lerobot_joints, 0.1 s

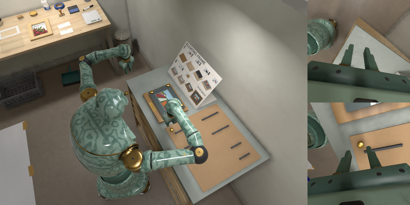R joints 109 39 -89 118 134 -112 37, 432 -134 93, -2 0 -100, 98 -18 -2, 40. L joints 100 75 -73 110 141 -130 3, 451 394 125, 1 -1 -100, 98 18 1, 28. Torso joints 240. Base. Camera 24 -524 1201, 32 44 -84, 79 -61 -2
{"right_j1.pos": 108.8, "right_j2.pos": 38.5, "right_j3.pos": -89.2, "right_j4.pos": 118.2, "right_j5.pos": 134.4, "right_j6.pos": -112.1, "right_j7.pos": 36.6, "right_grip.pos": 36, "left_j1.pos": 100.0, "left_j2.pos": 74.6, "left_j3.pos": -73.2, "left_j4.pos": 110.0, "left_j5.pos": 141.3, "left_j6.pos": -129.6, "left_j7.pos": 2.9, "left_grip.pos": 25, "t1.pos": 239.9, "forward.pos": 0.0, "left.pos": 0.0, "turn_left.pos": 0.0}

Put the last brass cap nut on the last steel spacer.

{"right_j1.pos": 106.0, "right_j2.pos": 39.1, "right_j3.pos": -87.8, "right_j4.pos": 118.7, "right_j5.pos": 133.1, "right_j6.pos": -113.4, "right_j7.pos": 28.3, "right_grip.pos": 36, "left_j1.pos": 100.0, "left_j2.pos": 74.6, "left_j3.pos": -73.2, "left_j4.pos": 110.0, "left_j5.pos": 141.3, "left_j6.pos": -129.6, "left_j7.pos": 2.9, "left_grip.pos": 25, "t1.pos": 239.9, "forward.pos": 0.0, "left.pos": 0.0, "turn_left.pos": 0.0}
